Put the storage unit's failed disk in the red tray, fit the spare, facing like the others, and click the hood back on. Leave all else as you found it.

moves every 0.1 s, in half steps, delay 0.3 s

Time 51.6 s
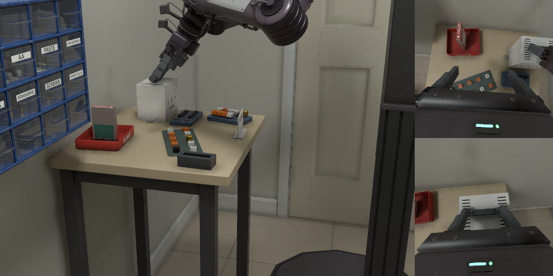C518 R457591665440579516526500596070e572531690 L468576613449585514527500596110e540531533

R520478496
R531462493
R542448492500500500540
R550436489
R555430487
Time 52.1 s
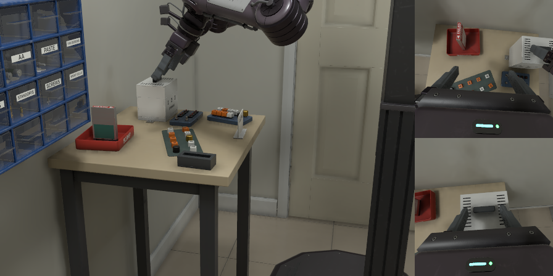C518 R460587664440578516526500596070e575533693 L468576613449585514527500596110e540531533

R552436487
R545444489
R534458493
R522472496
R511486499
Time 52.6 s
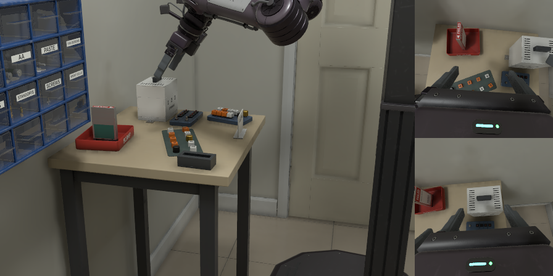C518 R474570660440578516526500597103e584536698 L468576613449585514527500596110e540531533

R504494501
hold
hold
hold
hold
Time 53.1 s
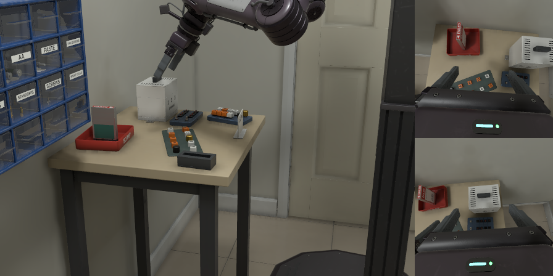C518 R476566660440578516526500596110e585537698 L468576613449585514527500596110e540531533

hold
hold
hold
hold
hold
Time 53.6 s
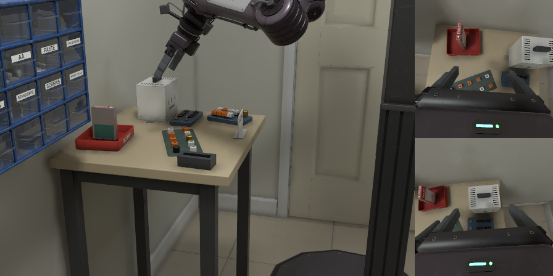C518 R476566660440578516526500596110e585537698 L468576613449585514527500596110e540531533

hold
hold
hold
hold
hold
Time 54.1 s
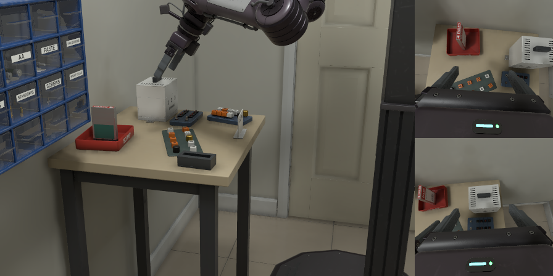C518 R476566660440578516526500596110e585537698 L468576613449585514527500596110e540531533

done
